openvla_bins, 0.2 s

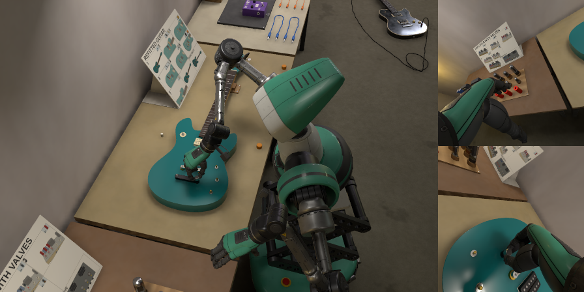R -86 118 1688, 2 67 74, -92 30 -24, 4, tips 15 34 124, 16 59 126, 6 45 63, -10 43 56, -22 42 51. L 48 311 1264, 3 68 74, 100 -7 2, 96, tips 15 12 123, 21 -106 124, 4 -106 125, -13 -107 122, -28 -104 102. Base. Camera 1400, -3 -68 -74

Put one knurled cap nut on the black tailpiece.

128 128 127 130 187 193 0 128 128 128 128 128 128 128 128 128 128 128 128 128 128 128 128 128 128 128 128 128 255 128 128 128 128 128 128 128 128 128 128 128 128 128 128 128 128 128 128
